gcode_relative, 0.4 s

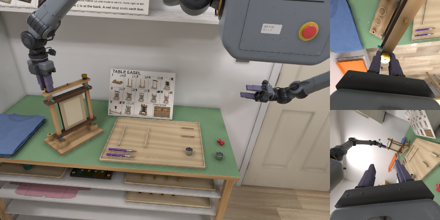R 325 -70 1106, -13 99 10, 48 15 -86, 56. L 82 847 1152, 0 0 -100, -25 -97 0, 25. Base. Camera -726 264 1593, 85 6 -52, 10 -99 5

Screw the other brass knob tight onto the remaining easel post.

T2 G91 G1 X0.3 Y0.5 Z-0.1 A0.1 B-0.2 C-39.4 S0.0
